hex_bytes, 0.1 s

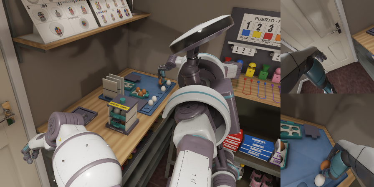R 231 828 1657, 0 100 1, -33 -1 94, 18, tips 22 32 153, 23 86 155, 9 55 79. L -304 626 533, -1 100 0, 96 1 -29, 119, tips 22 14 152, 30 -130 154, 6 -130 154. Base. Camera 931, 3 51 86, 100 -5 0

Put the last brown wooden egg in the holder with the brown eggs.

92C7D07F7800800800FA0800800800800800800800800800800800800800800800000800800800800800800800800800800800800
